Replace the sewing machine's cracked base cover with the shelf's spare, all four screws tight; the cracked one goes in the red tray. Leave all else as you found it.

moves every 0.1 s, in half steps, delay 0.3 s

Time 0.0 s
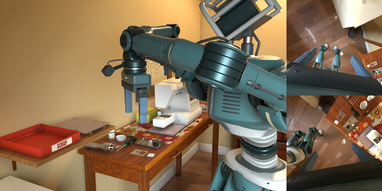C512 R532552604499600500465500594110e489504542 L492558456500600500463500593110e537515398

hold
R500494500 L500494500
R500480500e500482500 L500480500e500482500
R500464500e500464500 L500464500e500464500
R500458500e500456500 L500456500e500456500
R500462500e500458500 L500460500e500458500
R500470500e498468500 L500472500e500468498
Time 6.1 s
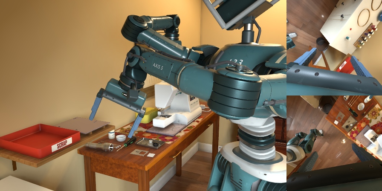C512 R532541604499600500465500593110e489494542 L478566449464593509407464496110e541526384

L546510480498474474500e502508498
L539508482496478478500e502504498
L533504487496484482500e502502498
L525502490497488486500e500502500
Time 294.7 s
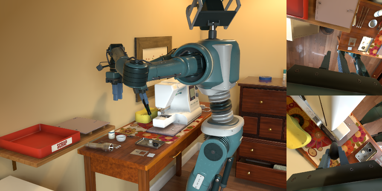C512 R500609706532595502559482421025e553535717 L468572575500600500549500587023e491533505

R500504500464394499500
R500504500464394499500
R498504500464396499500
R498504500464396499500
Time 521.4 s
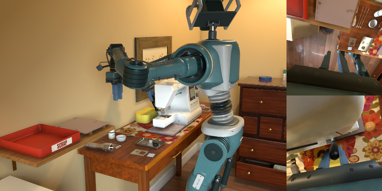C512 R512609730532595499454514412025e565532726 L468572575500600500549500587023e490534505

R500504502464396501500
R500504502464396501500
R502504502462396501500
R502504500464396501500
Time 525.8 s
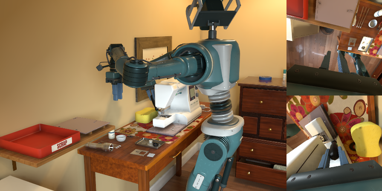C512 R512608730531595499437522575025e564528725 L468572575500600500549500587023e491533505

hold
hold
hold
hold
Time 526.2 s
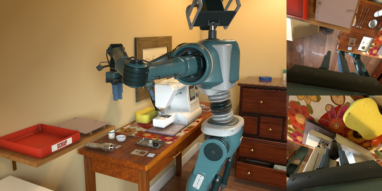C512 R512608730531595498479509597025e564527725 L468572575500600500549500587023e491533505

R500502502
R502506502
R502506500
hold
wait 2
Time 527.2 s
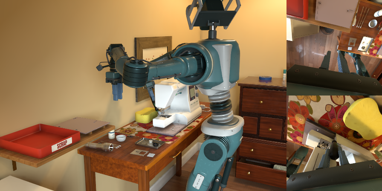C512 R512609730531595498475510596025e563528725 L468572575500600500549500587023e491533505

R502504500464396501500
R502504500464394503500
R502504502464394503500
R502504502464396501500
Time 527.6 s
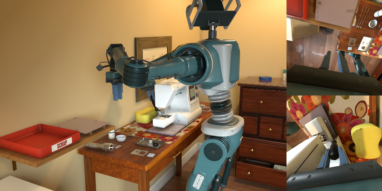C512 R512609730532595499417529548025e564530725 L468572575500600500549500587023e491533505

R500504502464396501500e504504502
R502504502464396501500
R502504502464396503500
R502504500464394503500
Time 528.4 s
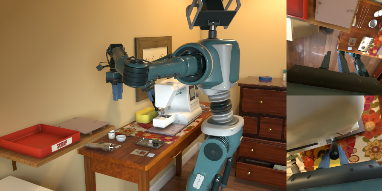C512 R512609730532595499453515413025e565532726 L468572575500600500549500587023e491533505

R502504500464396503500
R500504502464396501500
R500504502462396501500
R500504500464394501500
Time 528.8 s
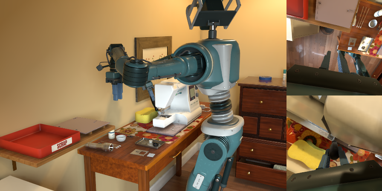C512 R512609730532595499539486409025e566533726 L468572575500600500549500587023e491533505

R500504500464396501500
R500504502464396501500
R500504500464396501500
R500504500464396503500
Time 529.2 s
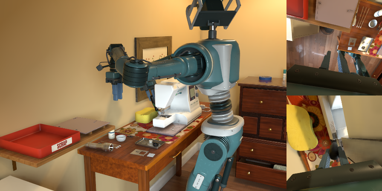C512 R512609730532595499590469469025e566535726 L468572575500600500549500587023e491533505

R500504500464396503500
R500504500464396501500e502498500
R500504500464396501500
R500504500466404503500
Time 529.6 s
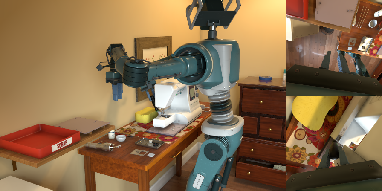C512 R512609730532595499587471540025e566536726 L468572575500600500549500587023e491533505

R500500500478440502500
R500496500494484501500
R500496500514540501500
R500496502528584499500
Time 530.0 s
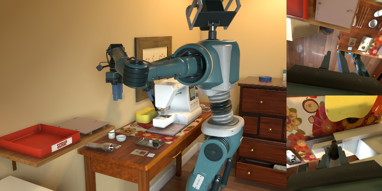C512 R512609730532595499528492596025e566536726 L468572575500600500549500587023e491533505

R500498502534600499500
R500498500536604499500
R500500500536604499500e500492500
R502500500534604499500
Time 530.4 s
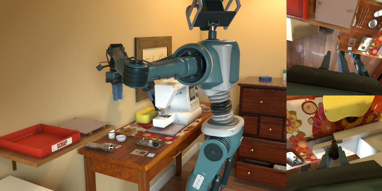C512 R512608730532595498561481577025e566536726 L468572575500600500549500587023e491533505

R502498500536604497500
R500498500536604497500
R500498500536604499500
R500500500536604499500e502492500
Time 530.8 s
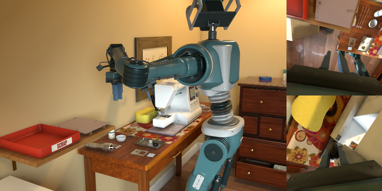C512 R512608730531595498594469515025e566535726 L468572575500600500549500587023e490534505

R500500500536604499500
R500500500536604499500
R500500500536604499500
R502498500536604499500e496490500
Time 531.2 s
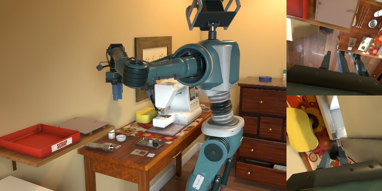C512 R512608730532595498567476430025e566533726 L468572575500600500549500587023e490533505

R500498500536602497500
R500500498536602497500
R500500498536604497500
R500500500536604499500
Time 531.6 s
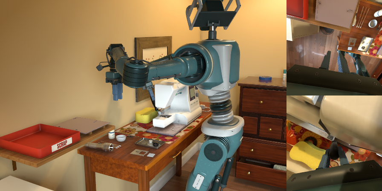C512 R512608730531595498496500400025e566532726 L468572575500600500549500587023e491533505

R500500500536604499500
R500500500536604499500e496488496
R500498500536604499500
R500498500536604497500
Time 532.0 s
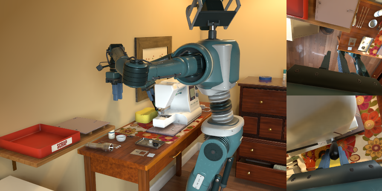C512 R512608730532595498428523435025e565531726 L468572575500600500549500587023e491533505

R500500500536604497500
R498500500536604497500
R500498502536604499500
R500498502536604499500
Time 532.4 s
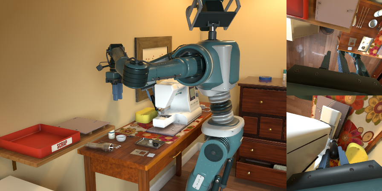C512 R512608730532595498406532512025e564529725 L468572575500600500549500587023e490534505

R500500500536604497500
R500502500534596497500
R502504500522560498500
R504506502
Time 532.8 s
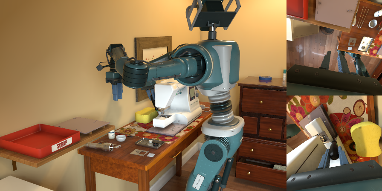C512 R512608730531595498445520582025e564528725 L468572575500600500549500587023e490534505

hold
hold
R500504500486456499500
R500504500470414501500
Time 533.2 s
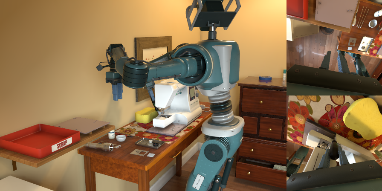C512 R512609730531595498479509597025e564528725 L468572575500600500549500587023e490534505

R500504500464396501500e500504500
R502504500464394501500
R502504500464394501500
R502504502464394501500
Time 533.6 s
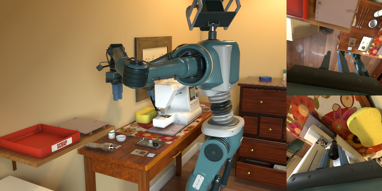C512 R512609730532595498442521579025e564529725 L468572575500600500549500587023e490533505

R502504502464394501500
R502504502464396503500
R502504500464396501500
R500504502464394501500
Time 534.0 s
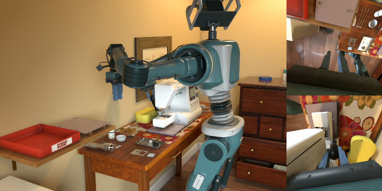C512 R512609730532595499407532518025e564530725 L468572575500600500549500587023e490533505

R502504502462394501500
R502504502462396503500e504502504
R502504500464396503500
R500504502464394501500
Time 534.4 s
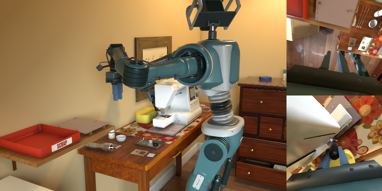C512 R512609730532595499431523432025e565532726 L468572575500600500549500587023e490533505

R500504502464394501500
R500504502464396501500
R502504500464396503500
R502504502464394503500
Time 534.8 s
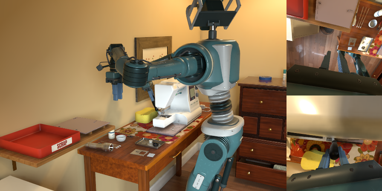C512 R512609730532595499500498400025e565533726 L468572575500600500549500587023e491533505

R500504502462394501500
R500504502464396501500
R500504500464396501500
R500504500464394501500e502502500
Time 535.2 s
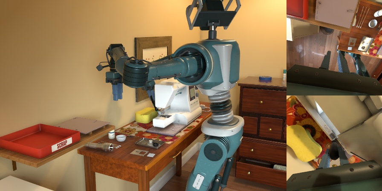C512 R512609730532595499570476433025e566534726 L468572575500600500549500587023e491533505

R500504500464394501500
R500504500464396501500
R500504502464396501500
R500504500462396503500
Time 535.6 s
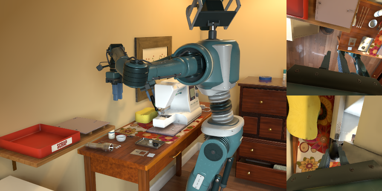C512 R512609730532595499595468499025e566535726 L468572575500600500549500587023e491533505

R500504500464396503500
R500504500466402503500e504500502
R500500500478440502500
R500496500496486500500
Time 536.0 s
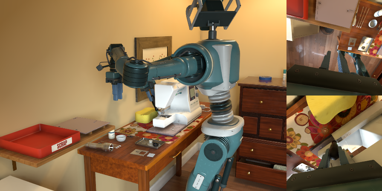C512 R512609730532595498557482580025e566536726 L468572575500600500549500587023e491533505

R500496500514540501500
R500496502528582499500
R500498500534600497500
R500498500536604497500
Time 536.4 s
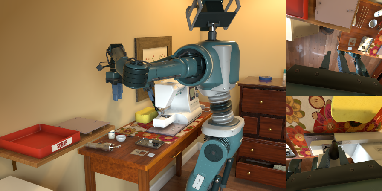C512 R512608730532595499530491595025e567536727 L468572575500600500549500587023e490534505

R500500500536604499500e500492500
R500498500536604499500
R502498502536604499500
R500500500536604499500
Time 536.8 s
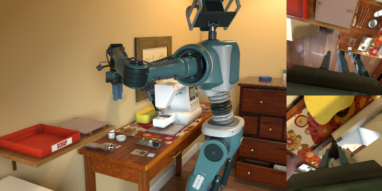C512 R512608730532595498585472545025e566535726 L468572575500600500549500587023e490534505

R500500500536604499500
R500498500536604499500e496488498
R502498500536604499500 Le502500500
R502500500536604499500
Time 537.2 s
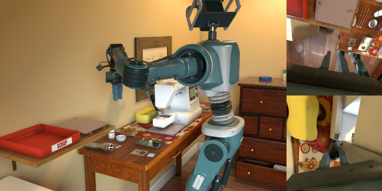C512 R512608730532595498588470464025e566534726 L468572575500600500549500587023e490534505

R502502500536604497500
R500498500536604497500
R500498500536602497500
R500498500536602499500
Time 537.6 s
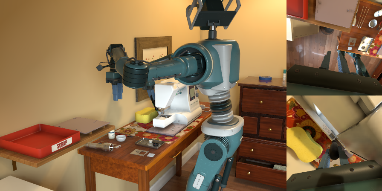C512 R512608730531595499534487407025e566533726 L468572575500600500549500587023e490534505

R500500500536604499500e498490498 Le500502500
R500500500536604497500
R500500500536604497500
R500500500538604497500
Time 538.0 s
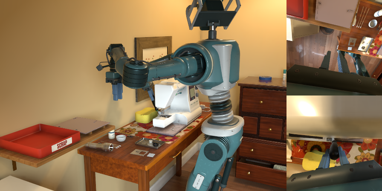C512 R512608730531595498468509406025e566532726 L468572575500600500549500587023e490534505

R500500500538604499500
R500498500536604499500
R500498500536604497500e498490496
R500500500536604497500
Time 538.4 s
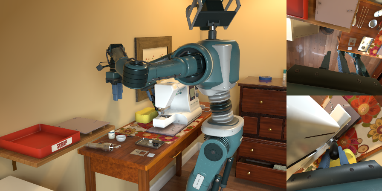C512 R512608730532595498409530471025e565530726 L468572575500600500549500587023e490534505

R500500500536602497500
R500500502536602497500
R500500502536604497500e495488494
R500500502534598497500
